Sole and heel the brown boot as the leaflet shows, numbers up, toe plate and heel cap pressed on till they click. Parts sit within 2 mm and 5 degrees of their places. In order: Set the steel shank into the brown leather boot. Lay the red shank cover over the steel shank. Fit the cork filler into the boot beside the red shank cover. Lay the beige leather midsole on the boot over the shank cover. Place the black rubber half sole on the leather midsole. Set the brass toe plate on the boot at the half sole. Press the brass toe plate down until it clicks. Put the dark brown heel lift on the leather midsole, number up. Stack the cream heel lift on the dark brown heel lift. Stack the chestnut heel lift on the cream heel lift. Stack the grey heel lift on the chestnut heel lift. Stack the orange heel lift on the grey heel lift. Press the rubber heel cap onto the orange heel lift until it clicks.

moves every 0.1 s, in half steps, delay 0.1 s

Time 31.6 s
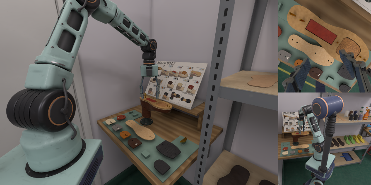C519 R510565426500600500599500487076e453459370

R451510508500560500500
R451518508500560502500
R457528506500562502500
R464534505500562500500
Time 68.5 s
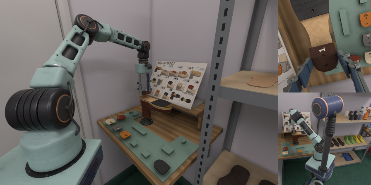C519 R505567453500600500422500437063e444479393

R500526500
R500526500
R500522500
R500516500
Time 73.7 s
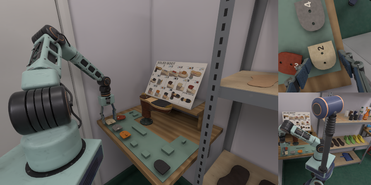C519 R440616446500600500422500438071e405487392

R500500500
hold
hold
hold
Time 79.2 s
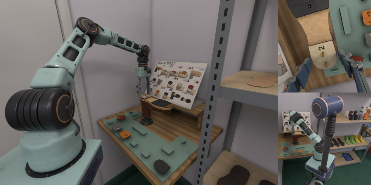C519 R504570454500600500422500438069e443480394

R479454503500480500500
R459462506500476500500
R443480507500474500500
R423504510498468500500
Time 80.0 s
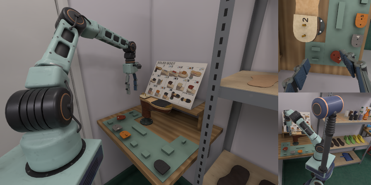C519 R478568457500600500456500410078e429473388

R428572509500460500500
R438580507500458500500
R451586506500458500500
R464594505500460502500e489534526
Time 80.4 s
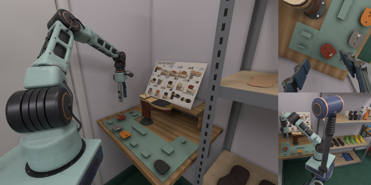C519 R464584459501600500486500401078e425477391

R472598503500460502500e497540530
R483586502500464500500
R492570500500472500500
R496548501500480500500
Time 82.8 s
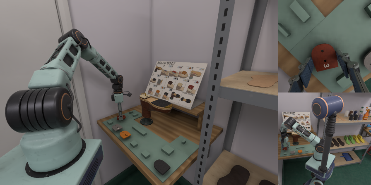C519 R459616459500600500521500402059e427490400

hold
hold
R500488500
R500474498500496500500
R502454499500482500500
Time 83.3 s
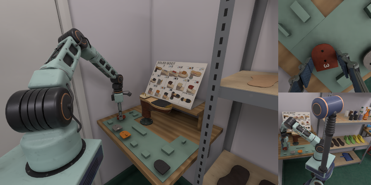C519 R459613459500600500522500402059e426488399

R504438499500464500500
R508422500498450500500
R513414499498442500500
R519410498498436500500
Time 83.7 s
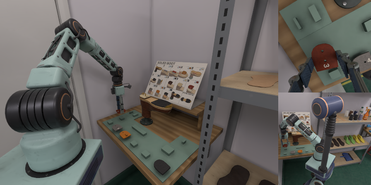C519 R460600458500600500549500413059e428481394

R526410496500436500500
R534414496500438500500
R541418494498438500500
R547424493498438500500
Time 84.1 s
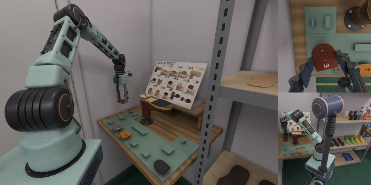C519 R467578457500600501587500451059e437469385

R557430493498436500500
R566438492498436500500
R572444491498436500500
R577452490500438500500e539498491
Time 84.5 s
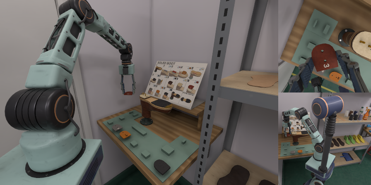C519 R481564456500600500600500497059e446466381

R581458489500438500500
R583470490500438500500
R579484491500442498500
R564506491500450498500
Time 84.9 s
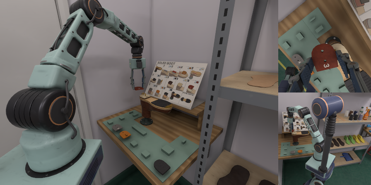C519 R497557454499600500593500536059e454467380

R543522494500460500500
R523528497500472500500
R511524499500482498500
R502512500500490498500
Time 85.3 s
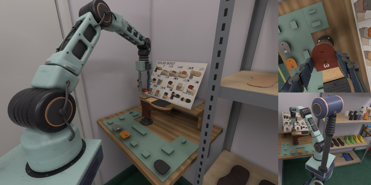C519 R505562453499600500580501560059e461470381

hold
R500500500
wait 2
R500502498500502500500
R501508496
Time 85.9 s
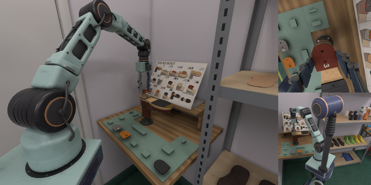C519 R505563453500600500578500562059e461470381

R500514498
R500518500
R500522500
R500524500
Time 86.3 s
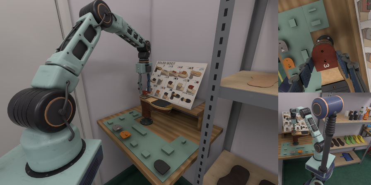C519 R505566453500600500579500562059e461471382

R500524500
R500518500
R500510500
hold
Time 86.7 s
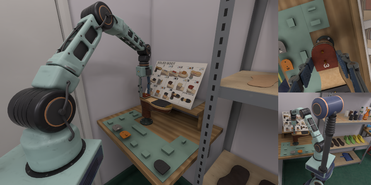C519 R505570453500600500579500562059e462471382

hold
R500502500500500500510
R500502500500500500508
hold
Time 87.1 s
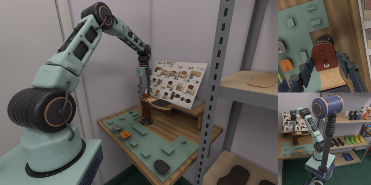C519 R505571453500600500579500562066e462472383

hold
hold
hold
R500488500
R496476499500500500509
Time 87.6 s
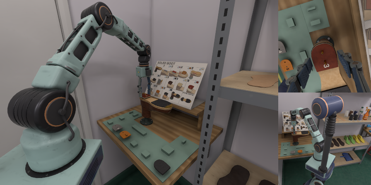C519 R505571453500600500579500562067e462471382

R487460493
R474454487
R450464475
R431484464
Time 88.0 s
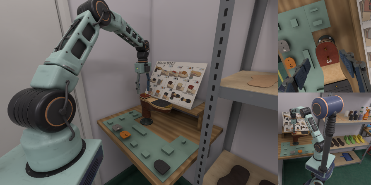C519 R501562451500600501579500562076e457465377

R418506457498498500500
R411524453
R409538453500498502500
R414546454
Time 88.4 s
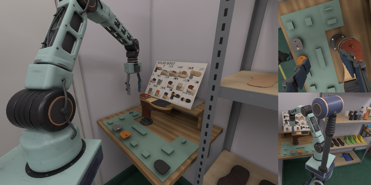C519 R483565441500600500578499562076e449457367

R420556458
R423566460
R434576467500498500500
R445586472
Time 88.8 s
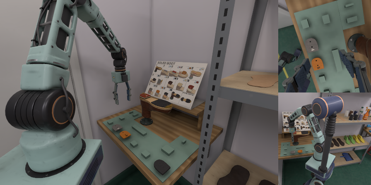C519 R466578431500600500578499563076e444455365

R456596477500498502500e488522540
R465598483
R478592488500498500500
R489578493500498500500
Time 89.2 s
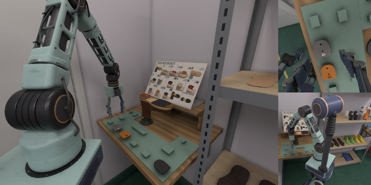C519 R457599426500600500577500564076e442461375

R497554497
R500532500
R500514500
hold
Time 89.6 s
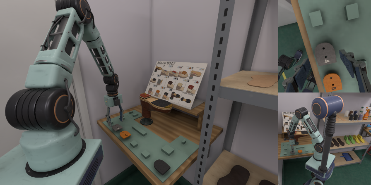C519 R456609426500600500576500565076e443465380

hold
hold
R502510500500502500500
R504520499500504500500
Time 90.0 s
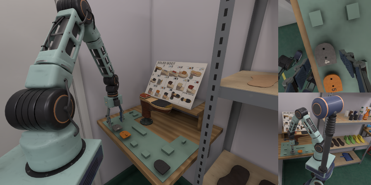C519 R456609426500600500576500564076e443465380

R504526499500504500500
R502526500
R500520500
R500512500
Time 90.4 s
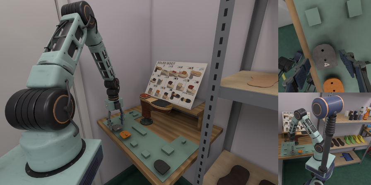C519 R457615426500600500578500563076e444469384

hold
hold
R500500500500500500473
hold
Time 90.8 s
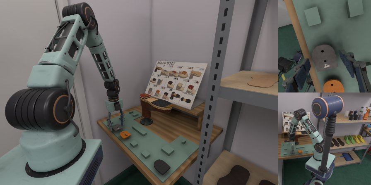C519 R457616426500600500578500563076e444470385

hold
hold
hold
hold
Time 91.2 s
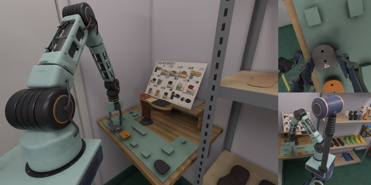C519 R457616426500600500578500563057e444470385

hold
R500500500500500500490
hold
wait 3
R500488500
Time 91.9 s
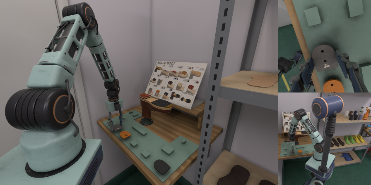C519 R457616426500600500578500563056e444470385

R500474500
R504450501
R507430504
R516410510
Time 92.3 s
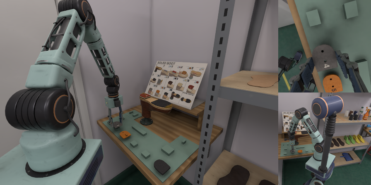C519 R458608426500600501578500563056e444466381

R525400514
R536400519
R547406526
R558412533
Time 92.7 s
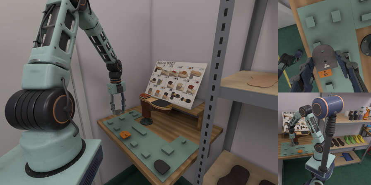C519 R465584430500600501578500563056e444457368

R566420535
R573426539
R578436542
R584442545e524522529
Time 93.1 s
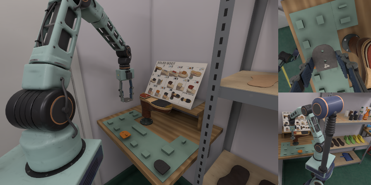C519 R478569438500600500578500563056e448456367

R584448545
R584456545
R580470542
R565494537
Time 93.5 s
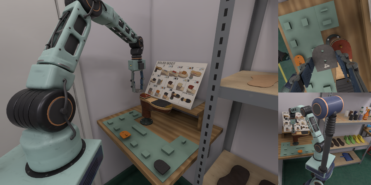C519 R498558449499600500578501563056e457464376

R549514528
R529524515500500498500
R511524507
R502514500
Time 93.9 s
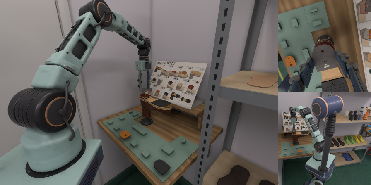C519 R505562453500600500578500563056e461470381

R500504500
hold
hold
R500504498
R500508498500502500500
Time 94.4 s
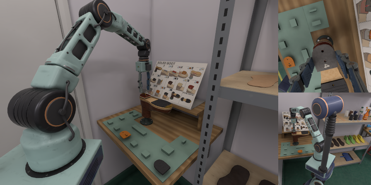C519 R505562453500600500578500563056e461470381

R500512498
R500516500
R500518500
R500520500
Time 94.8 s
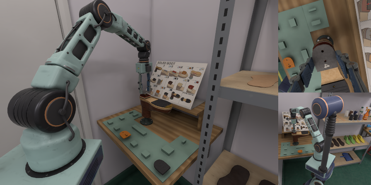C519 R505566453500600500578500562056e461471382

R500518500
R500514500
R500508500
hold
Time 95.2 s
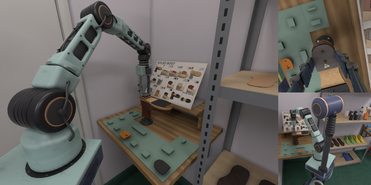C519 R505569453500600500578500562056e461471382

hold
hold
R500500500500500500510
R500500500500500500508
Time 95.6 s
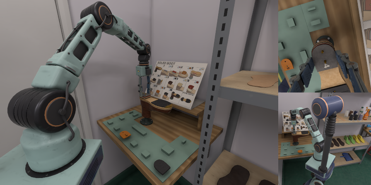C519 R505569453500600500578500562057e462471382

hold
hold
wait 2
R498488500
R497476497500500500509
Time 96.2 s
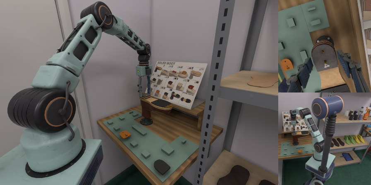C519 R505568453500600500578500562065e461471382

R491460487
R481454475
R468466455
R454486437
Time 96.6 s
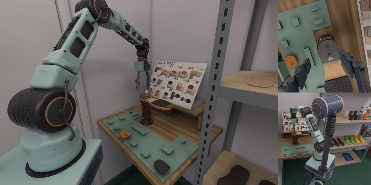C519 R501560447500600500578500562074e458464375

R442508426
R438526419
R440540419
R441548422
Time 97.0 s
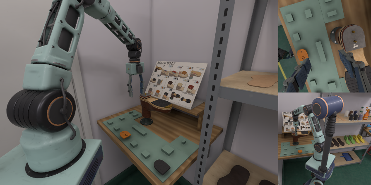C519 R490564432500600501578499562074e452456365

R444558426
R449568432
R455578441
R459588449
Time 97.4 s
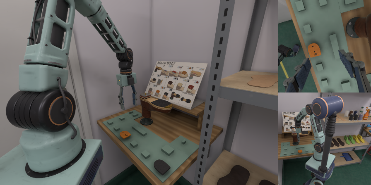C519 R479577416501600501578499562074e448451356

R471594460
R479600470
R486594480
R493580488e515534555
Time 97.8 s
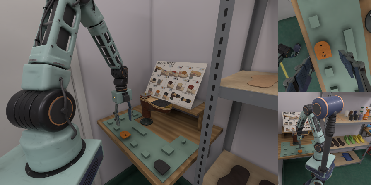C519 R472601408500600500578500562074e450457367

R495556495500498500500
R499532498
R500514500
hold
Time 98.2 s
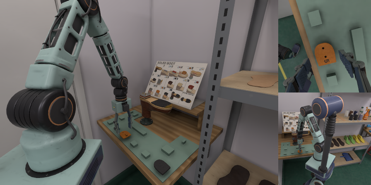C519 R472609407500600500578500563074e452461373

hold
hold
hold
R502510500
R502520500
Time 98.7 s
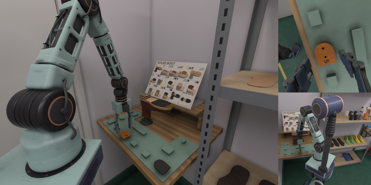C519 R472610407500600500578500563074e453462374

R502526500
R500526500
R500520500
R500512500
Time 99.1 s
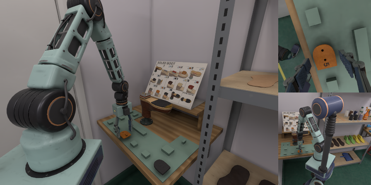C519 R472615407500600500578500563074e455465377

hold
hold
R500500500500500500473
hold
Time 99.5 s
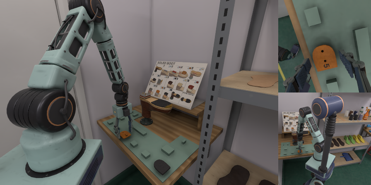C519 R472616407500600500578500563071e455465378

hold
hold
hold
hold
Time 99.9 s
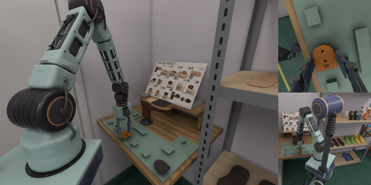C519 R472616407500600500578500563055e455465378

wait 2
R500488500
R500474500
R501450502
R506428508
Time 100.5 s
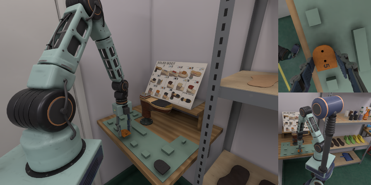C519 R472610407500600500578500563055e453462373

R511410515
R517400523
R526398535
R532404545
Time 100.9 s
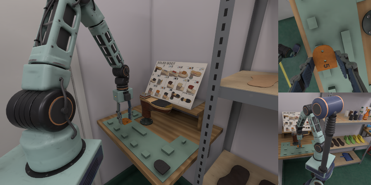C519 R475592411500600500578500563055e449455364

R540414555
R547420561
R550428566
R553436571
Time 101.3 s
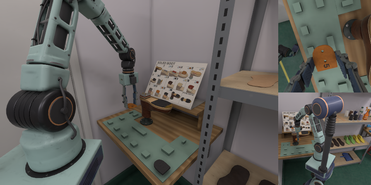C519 R484573423500600500578500563055e449453360

R558444576
R559448578
R558458580
R556470575e527546558
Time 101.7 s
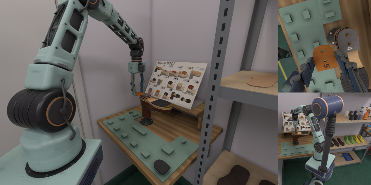C519 R497559442500600499578501563055e456461371

R546494563
R534514547
R520524528
R507524512
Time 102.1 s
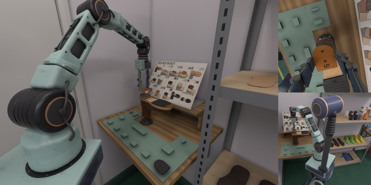C519 R505561453500600499578501563055e461469381

R501514502
R500506500
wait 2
R500502500500502500500
R500506498
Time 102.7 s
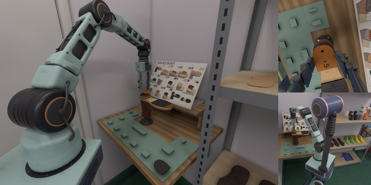C519 R505563453500600500578500563055e461470381

R500514498
R500520498
R500522500
R500518500
